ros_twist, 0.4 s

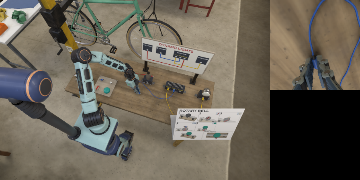R 421 -141 880, -6 -28 -96, 98 -22 0, 10. Base. Camera -160 -368 2066, 44 19 -88, 33 -94 -4

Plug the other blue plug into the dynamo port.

twist: {linear: {x: -0.001, y: -0.001, z: 0.074}, angular: {x: 0.00, y: 0.00, z: 0.00}}
gripper: {position: 0.000}
cmd_vel: {linear: {x: 0.000, y: 0.000}, angular: {z: 0.000}}
